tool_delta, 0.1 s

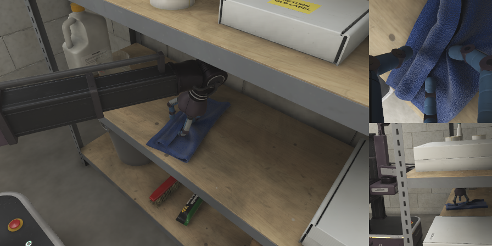R -3 620 688, -30 93 23, 81 37 -46, 56, tips 0 -36 147, 32 19 147, -31 18 146. Camera 1176, 1 67 74, 100 -1 0

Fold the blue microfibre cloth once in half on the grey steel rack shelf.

R493471509502502500499t500500500i499500500m500500500
